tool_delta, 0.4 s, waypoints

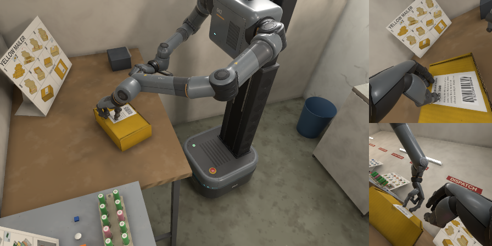R -195 814 1010, -55 50 -67, -25 -86 -44, 12, tips 17 33 123, 25 62 124, 6 61 124, -13 40 66. L -276 853 844, -3 100 1, 94 3 -34, 26, tips 17 -24 124, 25 -67 125, 6 -67 125, -13 -40 67. Base. Camera 1743, 4 72 69, 100 -5 0

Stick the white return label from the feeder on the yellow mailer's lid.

R421495475500500500501t500500500i500500500m500499500r500500500 L495500506500500500501t497500500i500500500m500500500r500500500 B500500500
